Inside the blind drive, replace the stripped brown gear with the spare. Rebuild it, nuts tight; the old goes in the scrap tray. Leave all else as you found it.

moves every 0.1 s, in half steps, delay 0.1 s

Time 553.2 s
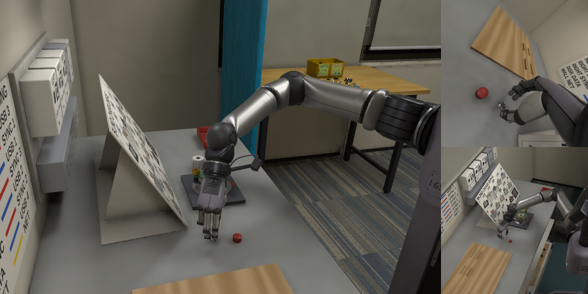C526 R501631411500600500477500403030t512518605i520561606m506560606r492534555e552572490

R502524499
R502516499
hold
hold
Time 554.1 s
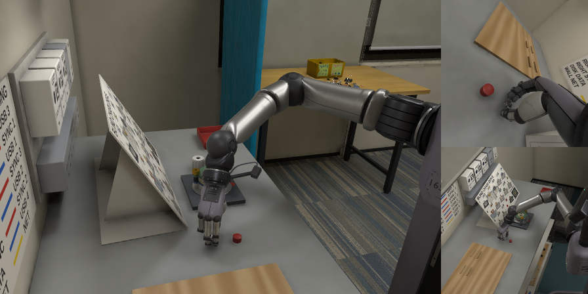C526 R501635411500600500477500403021t512521605i520555606m506555606r492534555e551573489

Rt500507500i500493500m500494500
Rt500507499i499493499m500494499
Rt500506499i499493499m499494499
Rt501507498i499497499m499498499
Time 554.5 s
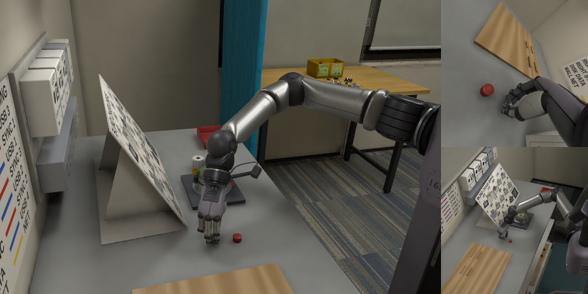C526 R501635411500600500477500403012t512525606i520548606m506550606r492534555e551573489

R500498500t501511497i499496499m499497499r500500499
R500490500t501516495i499495497m500496497r500500497
R500482500i499494497m500495497
R501476497i499493497m500494497
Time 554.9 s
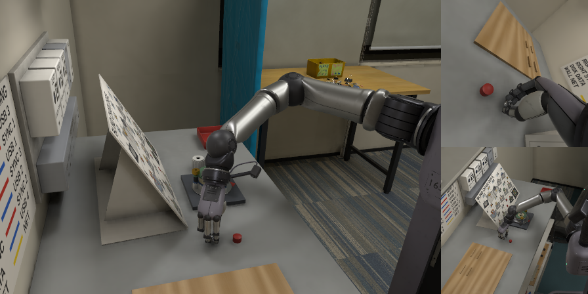C526 R501634411500600500477500403010t512527605i520548606m505549605r492534553e551573489

R501470497i498493498r500500498
R501464497r500500498
R502468499
Rr500500498
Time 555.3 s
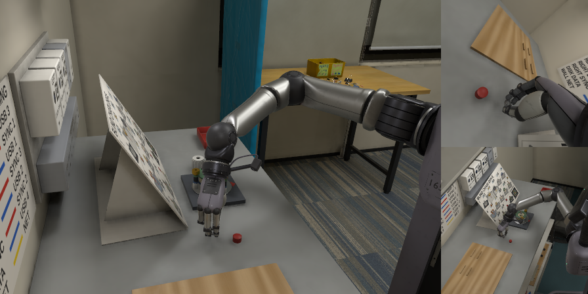C526 R501629411500600500477500403010t512527605i520549606m505550605r492534551e552572489

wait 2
R502498499t501513496r500501498
hold
R502486499500502500500
R502466499500504500500
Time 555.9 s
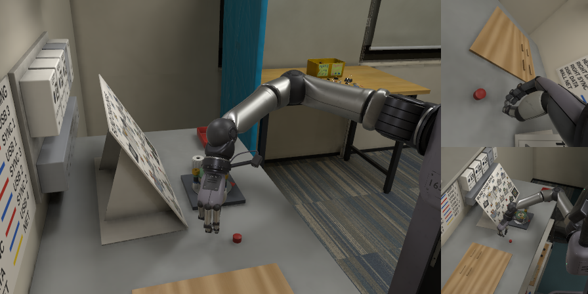C526 R501628411500600500477500403010t512527605i520549606m505550605r492535548e552571490

R501438502500508500500r500501499
R501412506501510502500
R500404527501516502500
R499412559500522500500
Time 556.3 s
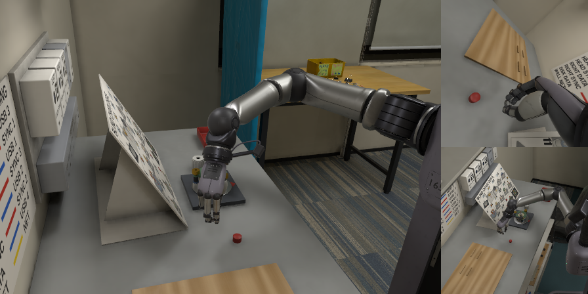C526 R501619412500600500473500404010t512527605i520549606m505550605r492536547e553570491

R497438596500528500500
R495466623500530500500
R495486640502532499500
R495496644502532499500
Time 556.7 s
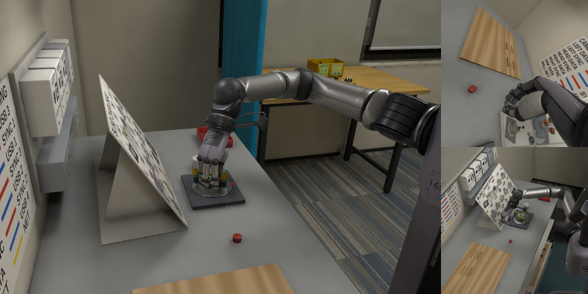C526 R500607426499600500459499409010t512527605i520549606m505550605r492536547e561572499

R495498641502530499500
R494500633502528499500e558538535
R496502612502524499500e549528527
R497508582502520499500e533516517
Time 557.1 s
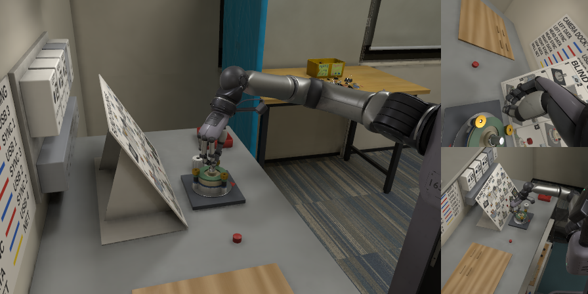C526 R499606450500600500443500418010t512527605i520549606m505550605r492536547e572581508

R498510548500514500500
R500508522
hold
hold
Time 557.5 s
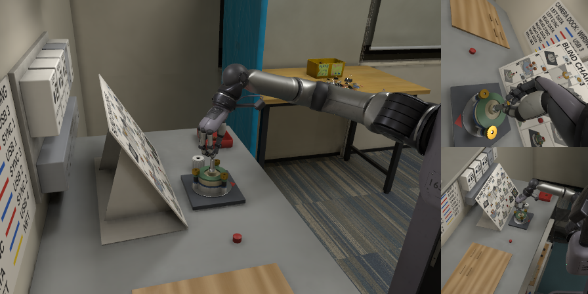C526 R499608462500600500435500424010t512527605i520549606m505550605r492536547e577584510

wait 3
R499498498
R498498496
hold
hold
